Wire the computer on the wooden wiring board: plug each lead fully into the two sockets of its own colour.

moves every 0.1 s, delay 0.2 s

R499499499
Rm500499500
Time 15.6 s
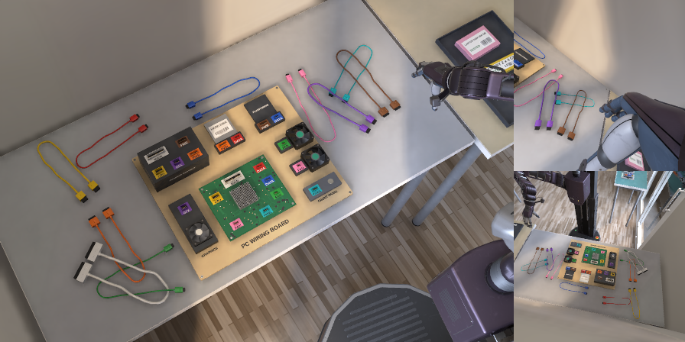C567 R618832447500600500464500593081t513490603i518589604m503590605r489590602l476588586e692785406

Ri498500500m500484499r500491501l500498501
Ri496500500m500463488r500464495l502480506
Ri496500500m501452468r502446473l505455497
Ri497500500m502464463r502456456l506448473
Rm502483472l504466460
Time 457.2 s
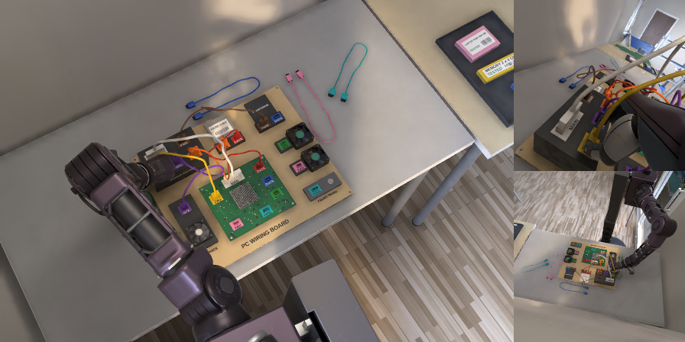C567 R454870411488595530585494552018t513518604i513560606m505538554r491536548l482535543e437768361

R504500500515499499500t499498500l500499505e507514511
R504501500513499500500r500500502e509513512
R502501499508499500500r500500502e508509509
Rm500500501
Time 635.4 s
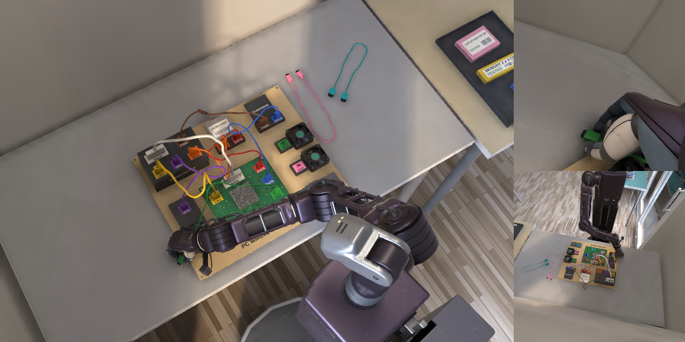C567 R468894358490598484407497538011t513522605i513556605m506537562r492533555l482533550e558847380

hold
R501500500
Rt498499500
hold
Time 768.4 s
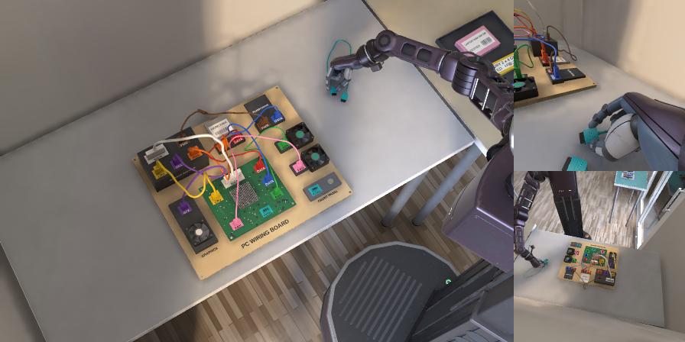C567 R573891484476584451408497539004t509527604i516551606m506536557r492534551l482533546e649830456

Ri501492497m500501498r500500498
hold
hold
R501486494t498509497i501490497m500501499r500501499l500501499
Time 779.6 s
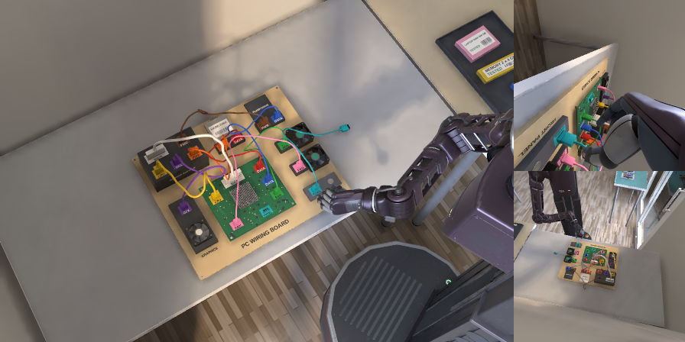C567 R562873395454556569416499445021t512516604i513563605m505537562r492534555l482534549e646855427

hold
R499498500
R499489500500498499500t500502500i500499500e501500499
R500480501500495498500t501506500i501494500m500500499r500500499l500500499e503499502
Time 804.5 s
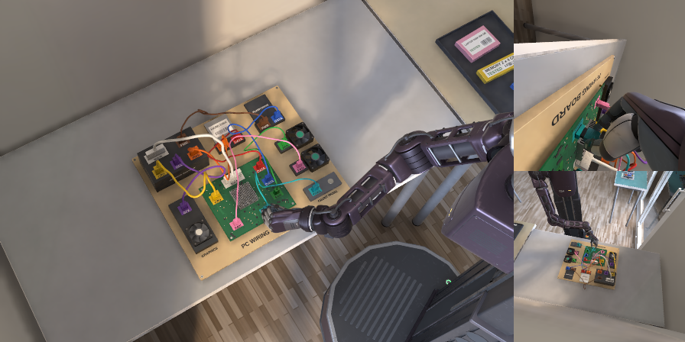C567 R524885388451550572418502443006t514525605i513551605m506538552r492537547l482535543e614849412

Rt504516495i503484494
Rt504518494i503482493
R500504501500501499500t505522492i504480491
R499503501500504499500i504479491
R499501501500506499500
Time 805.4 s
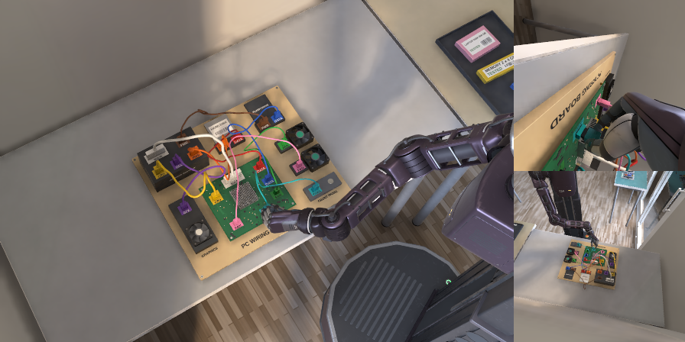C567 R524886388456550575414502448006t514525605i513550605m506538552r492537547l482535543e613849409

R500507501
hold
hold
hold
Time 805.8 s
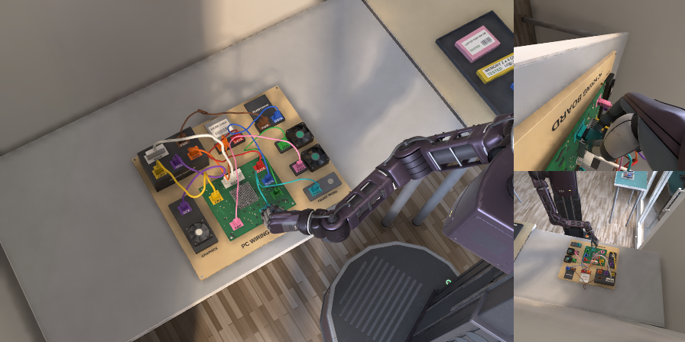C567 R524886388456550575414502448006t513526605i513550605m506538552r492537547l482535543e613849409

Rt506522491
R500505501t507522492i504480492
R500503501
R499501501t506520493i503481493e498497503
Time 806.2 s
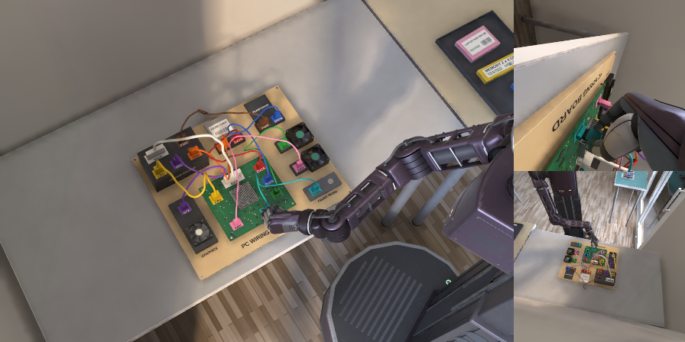C567 R524886387456550575414502448006t513526605i513550605m506538552r492537547l482535543e613849409

R499500502
hold
R499501500
hold
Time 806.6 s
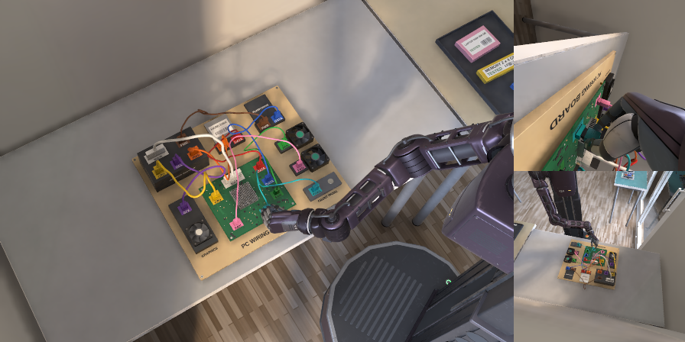C567 R524885388456550575414502448006t515526605i513550606m506538552r492537547l482535543e612849410

hold
hold
R500500500
R500499500
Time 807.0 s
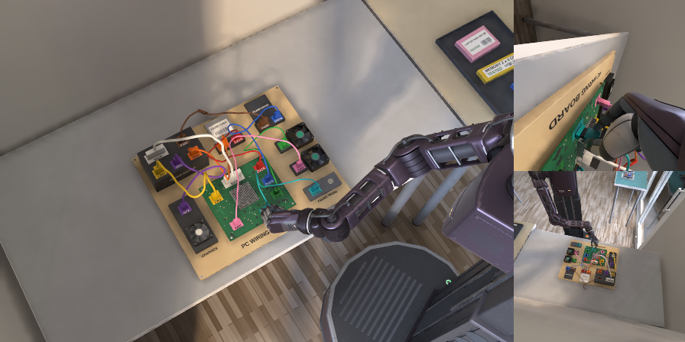C567 R523885388456550575414502448006t515525605i513550606m506538552r492537547l482535543e612848410

R500499500
Rt502519493i503482492
Rt501514496i502487495
Rt498509498i501492497
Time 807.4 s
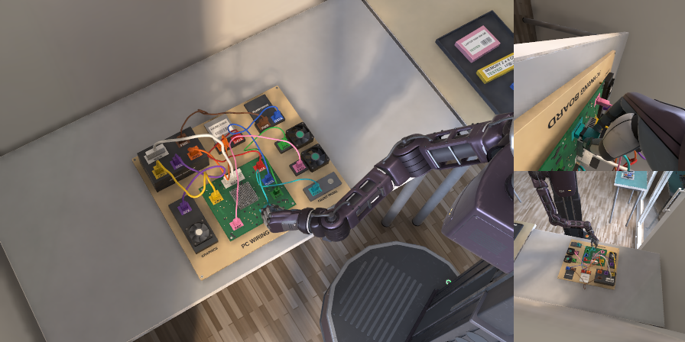C567 R524885388456550575414502448006t517525605i513550606m506538552r492537547l482535543e612848410

hold
Ri501491497m500500501r499500500
Rl500500501
hold
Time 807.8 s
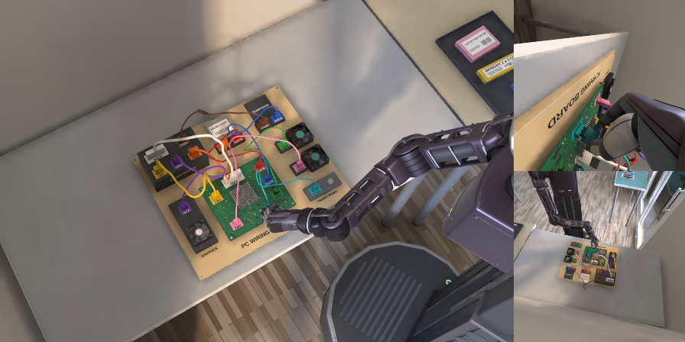C567 R524885388456550575414502448007t516525605i513551606m506538552r492537547l482535543e612848410

R500499500501499499500
R500499500502497498500t500509498i501492498r500499501
R500499500503495496500m500500501
R500500500504494495500
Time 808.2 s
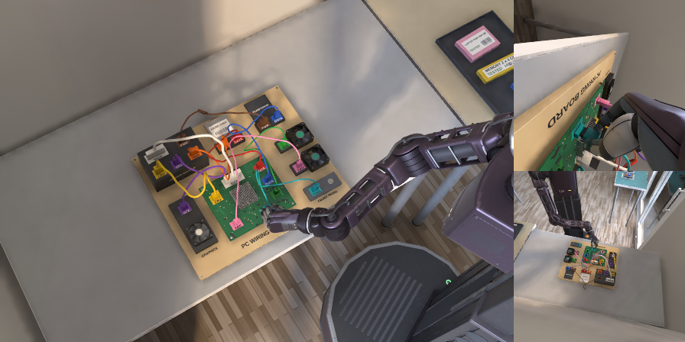C567 R523885388456550575415504448007t516525605i513551606m506538553r491536547l482535543e612848410

R499500500503495496500t499507498r500500501l501500501
R500501500m500500501
R500501499
R500501499
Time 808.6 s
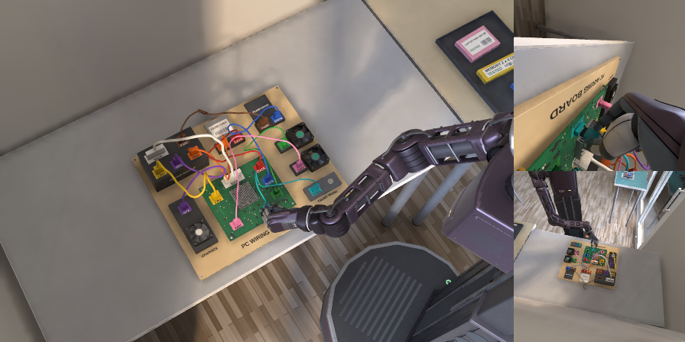C567 R523885388454549574419511442007t516525605i513551606m506537554r491536548l482535544e611847413

hold
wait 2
R501500498
hold
hold
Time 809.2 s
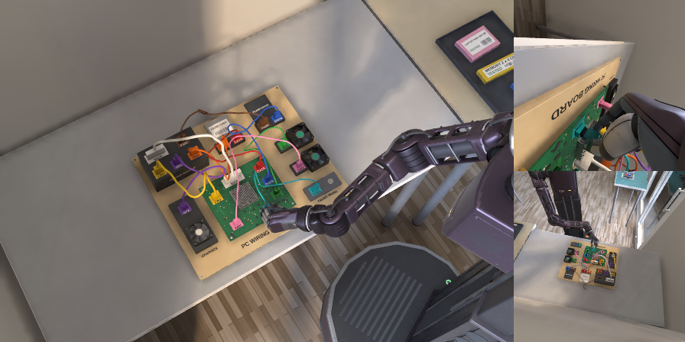C567 R523885388454549574419511442007t515525605i513551606m506537555r491536549l482535544e611847413

R500502500
R500503500
R500503499
R500504499
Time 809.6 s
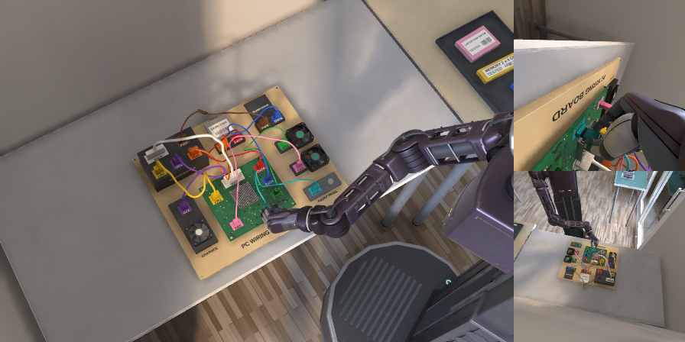C567 R523886388454549574419510442007t515525605i513551606m506537555r491536549l482535544e611847412

hold
hold
Rt501509498i502490497
Rt501510497i502489496
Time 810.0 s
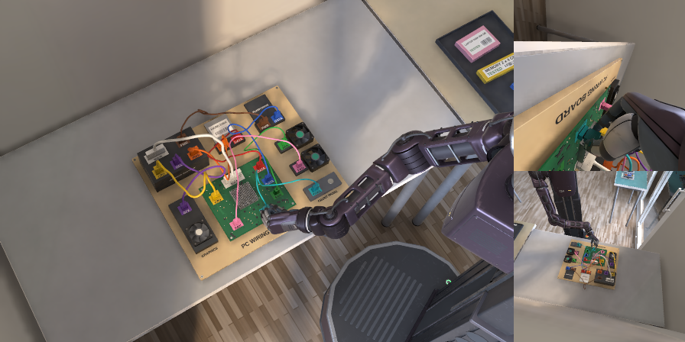C567 R523887388454549574419510442007t514525605i513551606m506537555r491536549l482535544e611847412

Rt501514496i502485495r500500499
R501502501497500501500t502524491i504477489
R501502502494500502500t504534483i507468481m500500499
R502503502493499502500t504535483i507467480l500500499
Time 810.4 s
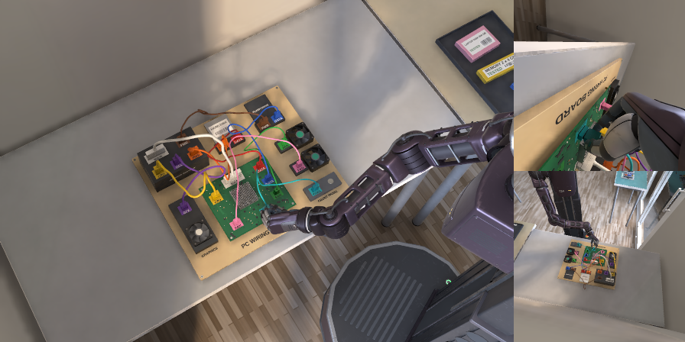C567 R523887388453550573419509442006t514525605i513550606m506537555r491536548l482535544e612848412

R502504502492499502500i507467480r500500499
R502505502492500502500t505534483m500500499
R502505503492500502500
R502506504492500502500
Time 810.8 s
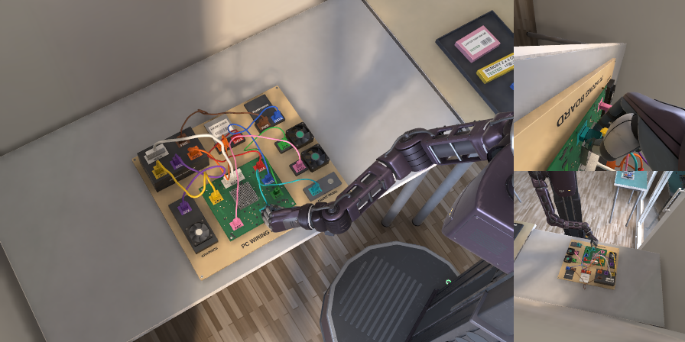C567 R524887388451555567420501440005t513526605i513550605m506537554r491536548l482535543e614848414

R502507504492500502500
R502508504492499502500
R502508505493499501500
R501508505496500500500
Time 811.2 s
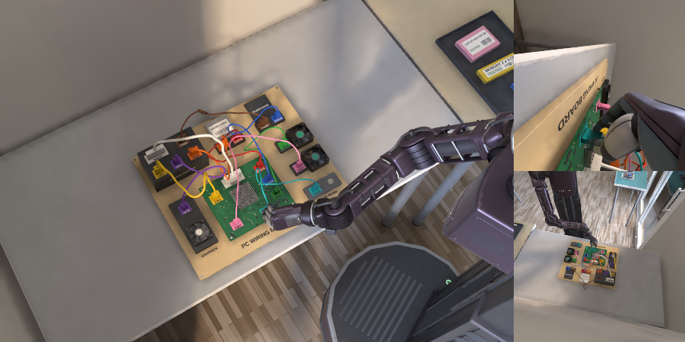C567 R524887388448560560420491440004t511527604i513550606m506537553r491536548l482535543e617849416

Rt510532484i508466480r500501499
hold
hold
Rt512531484
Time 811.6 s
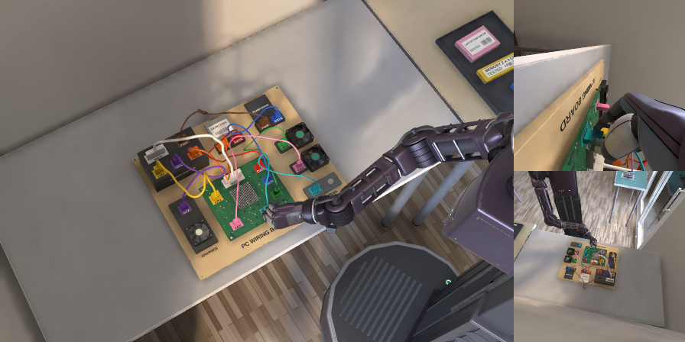C567 R524888388446562557421487440003t510529604i513552606m506537553r491536547l482535543e618850417

hold
hold
R500508504499501499500
R500508505498501499500
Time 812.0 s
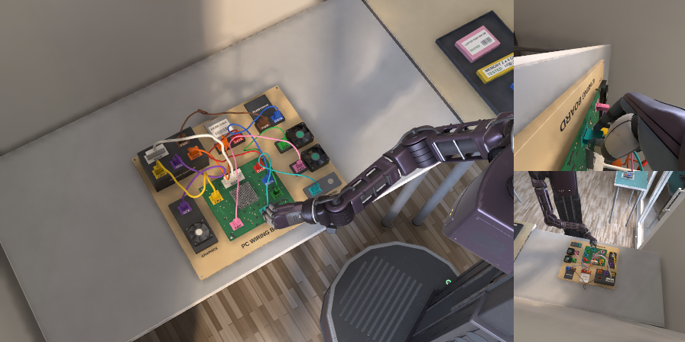C567 R524888388446562557421487440003t510529604i513552606m506537553r491536547l482535543e618850417

R499508505498500499500
R499508506498500499500t512530484
hold
R500509505
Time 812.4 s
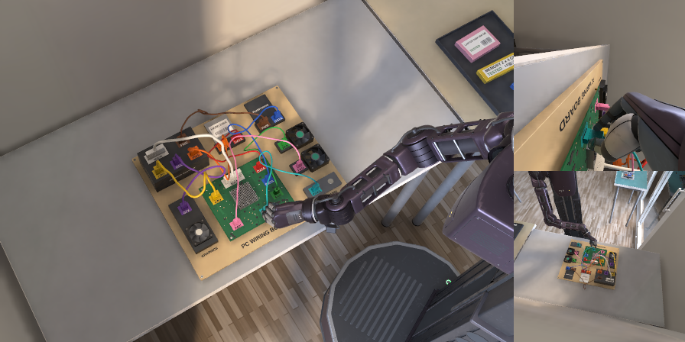C567 R524888388446563555421485440003t510529604i513552606m506537553r491536547l482535543e619850417

Rt513530484
hold
Rt506531484
hold
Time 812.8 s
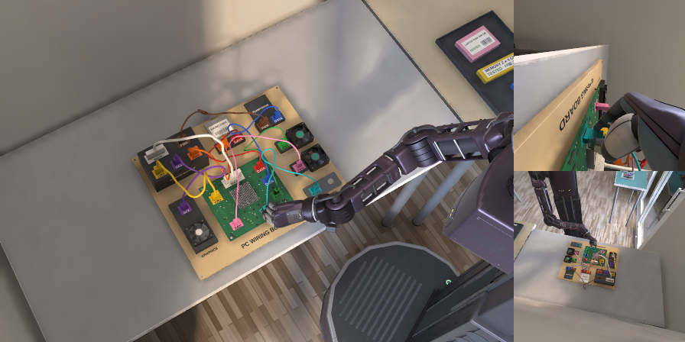C567 R524888388445563555421484440003t511529603i513552606m506537553r491536547l482535543e619850418

R499508504501501498500
R499505503506501496500
R498502501511501495500
R498499499513501494500e487494495
R498497497513502495500
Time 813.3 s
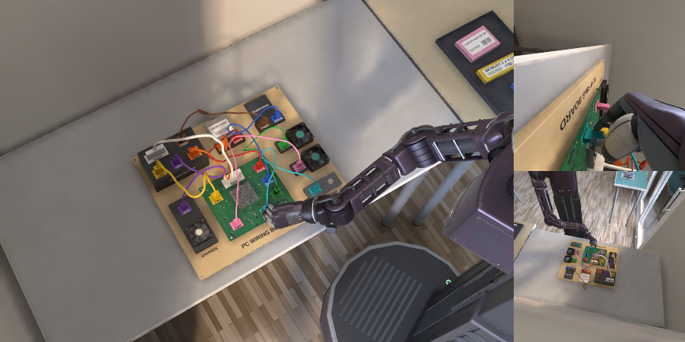C567 R524888388447562558421489440003t509529603i513552606m506537553r491536547l482535543e618850417

R499498498509501497500
Rt504533483i507467481
R499498502t503529484i507470481
hold
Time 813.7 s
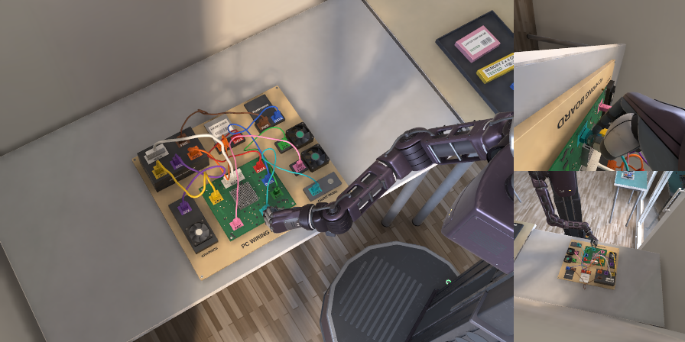C567 R524887387451555568420502440000t514531603i513548605m506537553r491536547l482535543e614848415

R500500500
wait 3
Rt503528485
Rt502522490i505476487m500500501r500499501l500500501
Rt499504498i501494497m500499504r500498503l501498502
Rt498488501i499511500m499499507r500497506l501498505
Rt498484501i499515500m499500505r500499505l500499505
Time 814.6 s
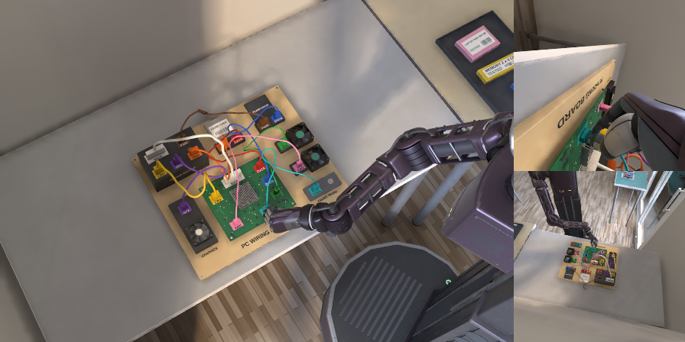C567 R524887387451555568420503440000t514532603i514548605m506537553r492536547l482535543e614848414

Rt498481501i499517500m500500503l500500504
Rt499488501i500509501m500500502r500500502
Rt500497500i500502500m500500502r500500502
Rm500500503l500500501
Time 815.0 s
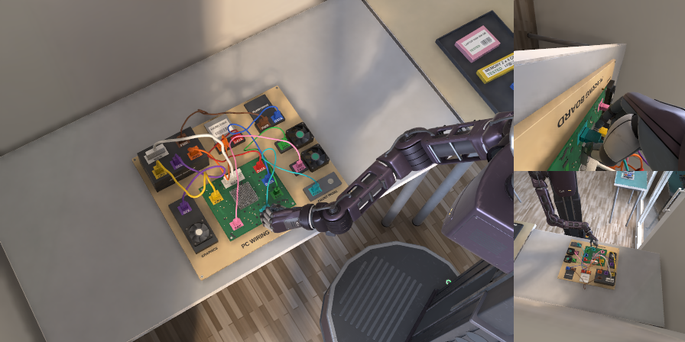C567 R524887387451555568420502440021t512516604i513563605m505537559r492534553l482533549e614848414

R504498494r500500502
R509495487t500501500r500500501
R514490480
R516484477501499499500
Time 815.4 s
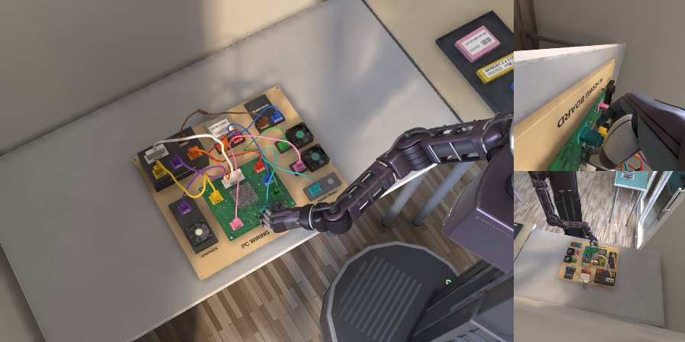C567 R525886386451555568420502440022t512515604i513563605m505536562r492534555l482533550e615849414

R514477479
R510472485500500500500
R506474491
R503480495
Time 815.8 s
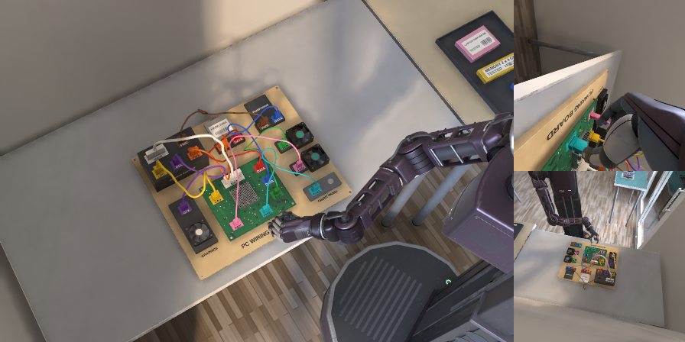C567 R531880379451555568420503439021t513516604i513563605m505536563r492534555l482533550e616850412

R501489498
R500496499
hold
hold
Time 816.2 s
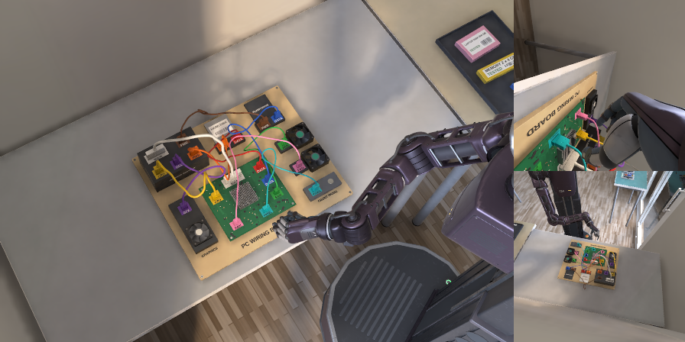C567 R532872376451555568420503440021t512516604i513563605m505536563r492534555l482533550e615849412

R503489496501499500500t500496500i500505500
R507478494501497501500t500484500i500516500
R519473500502493501500t500474499i500525499e516507507
R531476512503491502500e531512516
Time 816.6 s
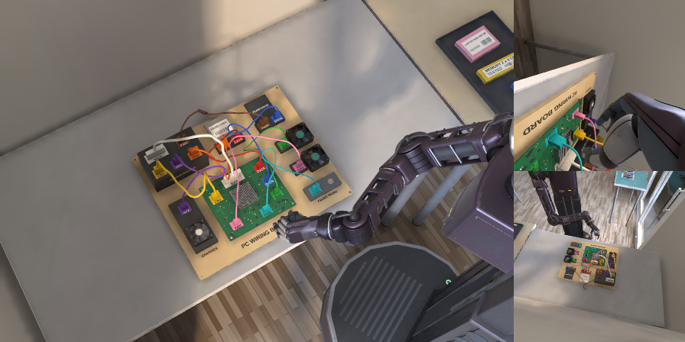C567 R534867375449554567421503438029t512511604i513568605m505536563r492534555l482533550e614849412

R539481521504491502500e538509527
R540488526503493502500i500503499e544507528
R538493527502495501500e549509520
R534496525502497501500e546505518
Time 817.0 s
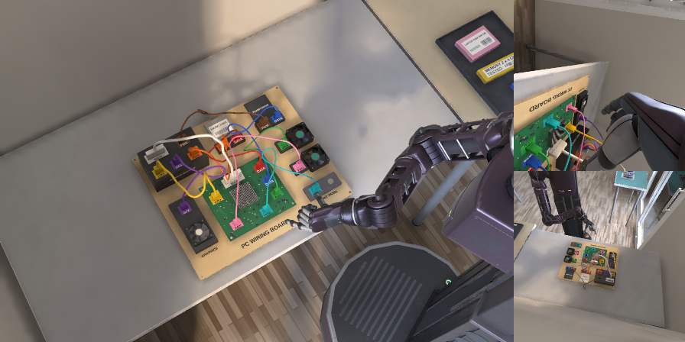C567 R546859381441551563429504430060t512490603i513588604m505536563r492534555l482533550e624852419

R527497520e534500517
R520498515501499500500
R510499508
R503500502
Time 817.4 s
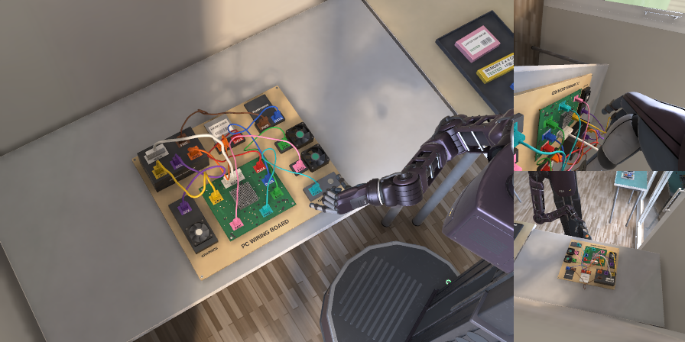C567 R559857390438549561432504427061t512489603i513589604m505536563r492534555l482533550e642854427

hold
hold
hold
hold
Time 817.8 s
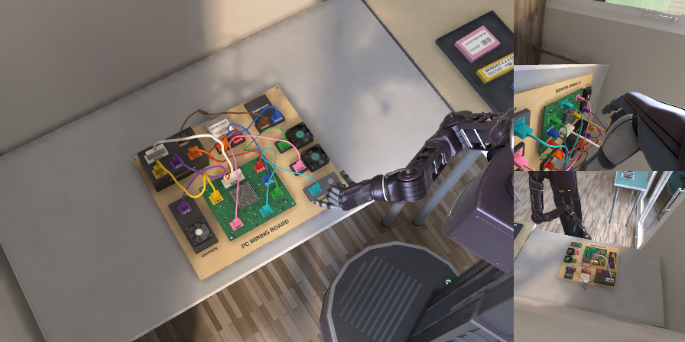C567 R561857392438549561432504427061t512489603i513589604m505536563r492534555l482533550e645853430

R499501499
hold
hold
hold
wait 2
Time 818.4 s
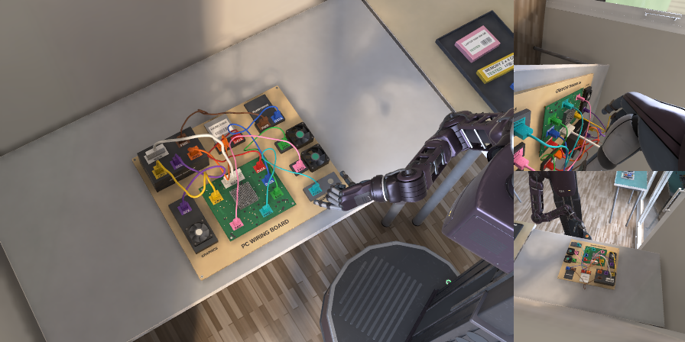C567 R560858392438549561432504427061t512489603i513589604m505536563r492534555l482533550e645853429

hold
hold
hold
hold
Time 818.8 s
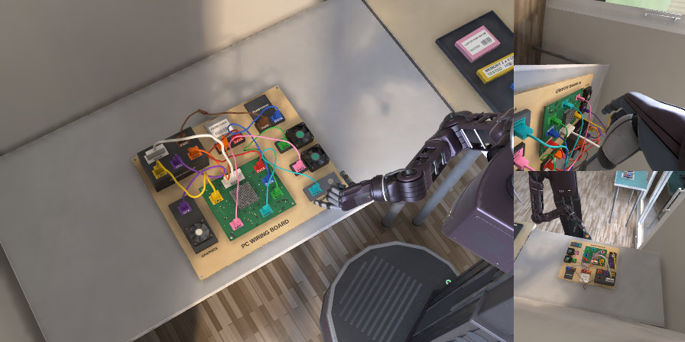C567 R560858392438549561432504427061t512489603i513589604m505536563r492534555l482533550e645853429

hold
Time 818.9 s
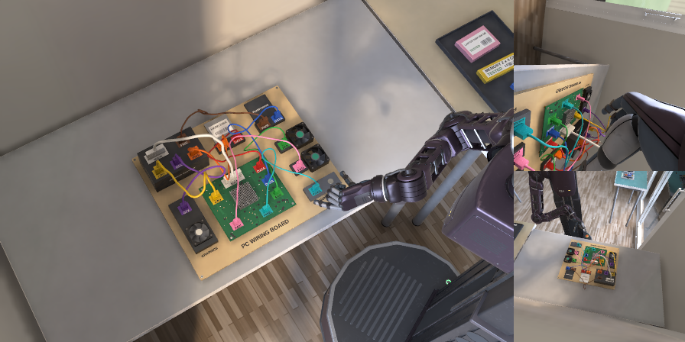C567 R560858392438549561432504427061t512489603i513589604m505536563r492534555l482533550e645853429

hold
hold
hold
hold
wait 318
done
